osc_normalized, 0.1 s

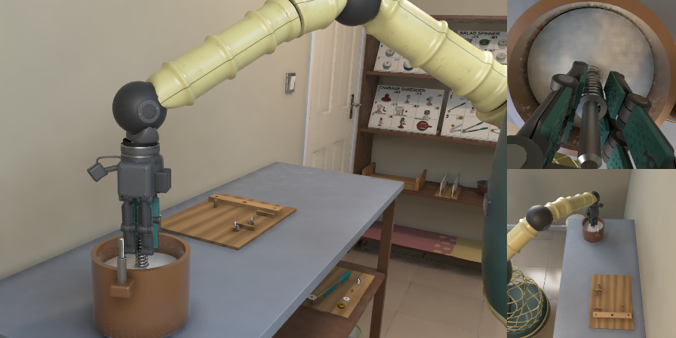R 770 281 146, 0 0 -100, 25 -97 0, 20. Base. Camera 338 980 484, 31 -92 -24, -94 -33 4

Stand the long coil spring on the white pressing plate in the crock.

[0.000, 0.000, 0.000, 0.000, 0.000, 0.000, 0.00, 0.000, 0.000, 0.000]
